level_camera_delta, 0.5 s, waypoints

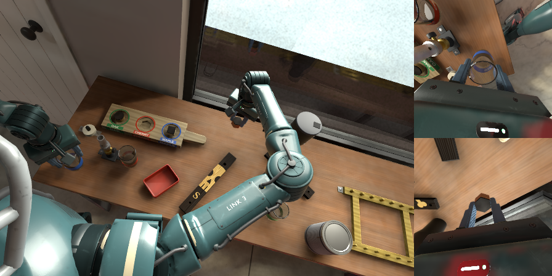R 213 702 434, 1 100 -1, -82 1 57, 32. L -317 692 254, 3 100 -1, -79 2 -61, 53. Base. Camera 783, 12 89 45, 99 -14 0

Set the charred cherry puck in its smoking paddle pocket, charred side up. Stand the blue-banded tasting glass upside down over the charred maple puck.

R300491496500469500497 L482444549497499439498 B500500500
